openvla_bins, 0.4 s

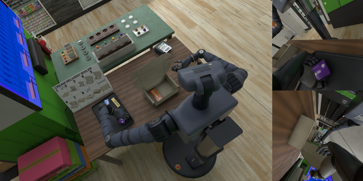R 315 -204 1370, -85 -8 53, -33 86 -40, 62, tips 15 8 124, 21 85 125, 4 85 125, -12 86 121, -27 88 109. L -112 240 1392, 21 47 86, -97 -4 25, 70, tips 15 -5 124, 21 -89 126, 4 -89 126, -13 -89 122, -27 -91 109. Base. Camera 2111, -19 -47 -86

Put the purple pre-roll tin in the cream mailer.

128 128 128 128 128 128 166 128 128 128 128 128 128 128 128 128 128 128 128 128 128 128 128 128 128 128 128 128 163 128 124 128 128 131 128 128 132 128 128 131 128 128 133 129 128 128 128
